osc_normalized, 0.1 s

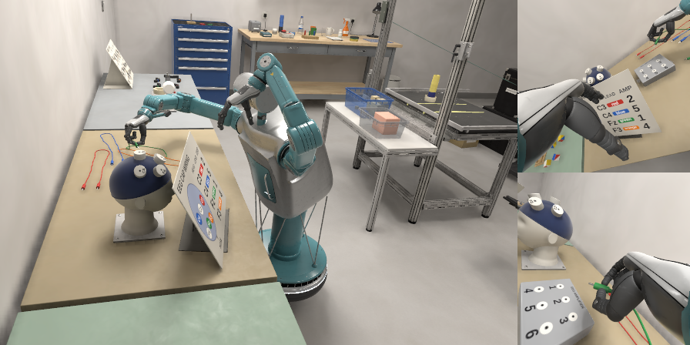R 702 -134 143, 20 48 -86, 85 35 39, 2, tips 18 34 106, 19 57 108, 6 44 63. L 429 194 326, 0 0 -100, -100 0 0, 96, tips 15 12 123, 21 -106 124, 4 -106 125. Base. Camera 1028 1350 793, -47 -76 -45, -87 49 8

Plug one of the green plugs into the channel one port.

[0.011, 0.031, 0.008, -0.032, -0.053, 0.074, 1.00, 0.000, 0.000, 0.000, 0.000, 0.000, 0.000, 0.000, 0.000, 0.000, 0.000, 0.000, 0.000, 0.000, 0.000, 0.000, -1.00, 0.000, 0.000, 0.000, 0.000, 0.000, 0.000, 0.000, 0.000, 0.000, 0.000, 0.000, 0.000]
